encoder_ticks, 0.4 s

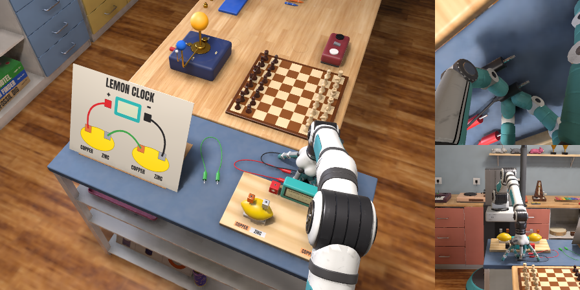R joints -12 48 76 -2 49 -170, 725 141 1, 13 1 -99, -99 -6 -13, 9, tips 0 -12 131, 103 -34 137, 7 11 132, -7 11 132, -103 -34 137. Torso joints 549. Base. Camera 11 136 1008, 55 26 -79, 42 -91 0
1908,2593,2910,2030,2604,114,9,0,-12,131,103,-34,137,7,11,132,-7,11,132,-103,-34,137,549,0,0,2048

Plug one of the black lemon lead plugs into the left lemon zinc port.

1908,2587,2905,2033,2622,112,0,0,-1,121,93,-31,143,0,-1,122,0,-1,122,-93,-31,143,549,0,0,2048
